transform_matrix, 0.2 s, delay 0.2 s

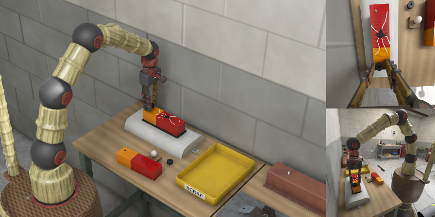R 642 125 135, 1 0 -100, -99 -11 -1, 35. Camera -635 -1319 1460, 56 60 -57, 73 -68 0
matrix: 0.106 -0.994 0.008 0.642 -0.994 -0.106 -0.001 0.125 0.002 -0.008 -1.000 0.135; gripper: 0.035

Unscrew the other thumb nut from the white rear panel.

matrix: -0.789 -0.614 -0.008 0.638 -0.614 0.789 -0.003 0.131 0.008 0.003 -1.000 0.135; gripper: 0.034
